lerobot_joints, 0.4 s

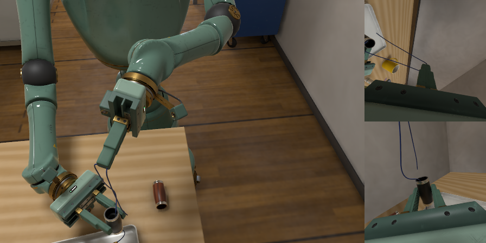R joints 34 11 -6 54 124 -48 91, 669 -183 103, 78 62 0, 62 -78 0, 30. L joints 69 -7 -59 62 26 -41 147, 671 -163 305, 78 -57 -26, 31 1 95, 0. Torso joints 393. Camera 991 -144 713, -65 22 -73, 31 95 1
{"right_j1.pos": 33.8, "right_j2.pos": 10.7, "right_j3.pos": -5.6, "right_j4.pos": 53.6, "right_j5.pos": 123.8, "right_j6.pos": -47.7, "right_j7.pos": 90.5, "right_grip.pos": 27, "left_j1.pos": 69.4, "left_j2.pos": -6.7, "left_j3.pos": -59.4, "left_j4.pos": 62.1, "left_j5.pos": 26.0, "left_j6.pos": -41.1, "left_j7.pos": 147.3, "left_grip.pos": 0, "t1.pos": 392.5}

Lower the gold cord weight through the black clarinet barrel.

{"right_j1.pos": 33.8, "right_j2.pos": 10.7, "right_j3.pos": -5.6, "right_j4.pos": 53.6, "right_j5.pos": 123.8, "right_j6.pos": -47.7, "right_j7.pos": 90.5, "right_grip.pos": 24, "left_j1.pos": 69.5, "left_j2.pos": -6.7, "left_j3.pos": -59.4, "left_j4.pos": 62.1, "left_j5.pos": 26.1, "left_j6.pos": -41.1, "left_j7.pos": 147.3, "left_grip.pos": 0, "t1.pos": 392.5}
